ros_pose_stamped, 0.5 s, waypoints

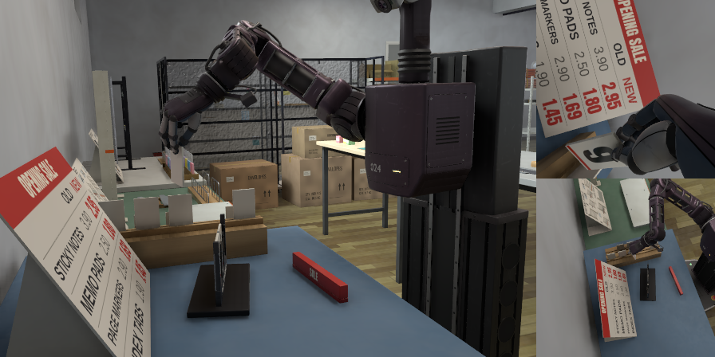R 511 -160 253, 11 -40 -91, 99 13 6, 0, tips 13 34 104, 20 44 105, 5 44 104, -8 34 48, -18 34 44. Base. Camera 827 753 355, -48 -86 -17, -87 50 -3
pose: {position: {x: 0.5113, y: -0.1602, z: 0.2535}, orientation: {x: 0.648, y: 0.732, z: -0.115, w: 0.176}}
gripper: {position: 0.0000}
thumb: {thumb_x: 0.0128, thumb_y: 0.0343, thumb_z: 0.1038}
index: {index_x: 0.0202, index_y: 0.0439, index_z: 0.1054}
middle: {middle_x: 0.0054, middle_y: 0.0443, middle_z: 0.1045}
ring: {ring_x: -0.0082, ring_y: 0.0339, ring_z: 0.0482}
little: {little_x: -0.0181, little_y: 0.0338, little_z: 0.0436}
base: {forward: 0.0000, left: 0.0000, turn_left: 0.000}

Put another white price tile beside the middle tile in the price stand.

pose: {position: {x: 0.4726, y: -0.0827, z: 0.2309}, orientation: {x: 0.814, y: 0.535, z: -0.163, w: 0.155}}
thumb: {thumb_x: 0.0207, thumb_y: 0.0752, thumb_z: 0.0729}
index: {index_x: 0.0132, index_y: 0.0203, index_z: 0.0914}
middle: {middle_x: 0.0030, middle_y: 0.0243, middle_z: 0.0905}
ring: {ring_x: -0.0084, ring_y: 0.0336, ring_z: 0.0488}
little: {little_x: -0.0178, little_y: 0.0339, little_z: 0.0436}
base: {forward: -0.0001, left: 0.0001, turn_left: 0.000}
